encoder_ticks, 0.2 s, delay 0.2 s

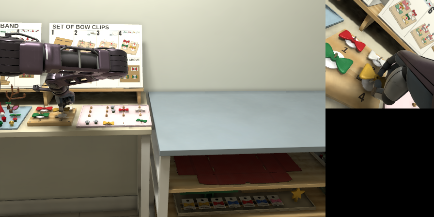R joints 79 43 -110 127 25 -64 85, 432 -59 46, 4 2 -100, 94 34 4, 2, tips 15 28 90, 16 47 92, 5 36 58, -8 35 52, -18 33 47. Torso joints 612. Base. Camera -618 -817 578, 88 28 -38, 31 -95 3
2945,2536,793,3493,2327,1320,3017,2,15,28,90,16,47,92,5,36,58,-8,35,52,-18,33,47,612,0,0,2048

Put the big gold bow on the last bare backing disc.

2938,2535,792,3489,2320,1321,3018,0,15,30,89,16,45,91,5,36,58,-8,35,52,-17,33,47,612,0,0,2048
